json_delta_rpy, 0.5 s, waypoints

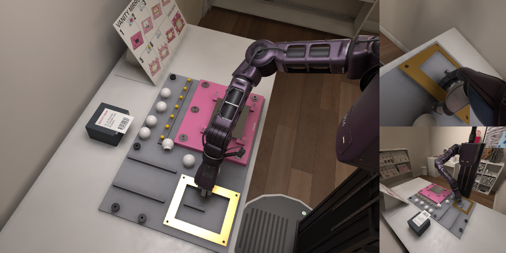R 404 101 29, 1 -13 -99, 1 99 -13, 33, tips 13 16 104, 21 62 105, 5 62 106, -8 34 56, -18 33 50. Base. Camera 369 517 943, 15 -55 -82, -95 -32 4

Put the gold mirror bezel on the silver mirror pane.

{"arm": {"position": {"x": 0.1, "y": 1.7, "z": 0.4}, "rotation": {"roll": 3.1, "pitch": -0.2, "yaw": 0.3}, "grip": 0.40, "thumb": {"thumb_x": -0.1, "thumb_y": 2.6, "thumb_z": 0.0}, "index": {"index_x": -0.8, "index_y": -2.0, "index_z": 0.0}, "middle": {"middle_x": 0.0, "middle_y": -2.5, "middle_z": 0.0}, "little": {"little_x": 0.2, "little_y": 0.0, "little_z": 0.2}}, "base": {"forward": 0.0, "left": 0.1, "turn_left": 0.0}}
